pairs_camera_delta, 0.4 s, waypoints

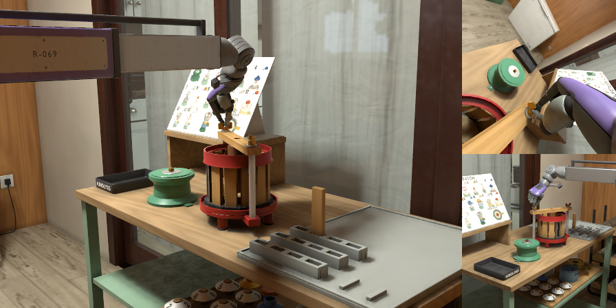R -17 -90 1488, 24 89 38, -66 -13 74, 0, tips 16 41 119, 17 57 121, 6 33 81, -8 30 73, -17 31 64. Base. Camera 456, -2 -98 -20

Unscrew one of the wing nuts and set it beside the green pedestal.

position x=-1 y=-1 z=+1 rotation rx=-0.1 ry=+0.0 rz=+0.2 thumb thumb_x=+0 thumb_y=+1 thumb_z=+0 index index_x=+0 index_y=+0 index_z=+0 middle middle_x=+0 middle_y=+0 middle_z=+0 ring ring_x=+0 ring_y=+0 ring_z=+0 little little_x=+0 little_y=+0 little_z=+0 | base forward=+0 left=+0 turn_left=+0.0
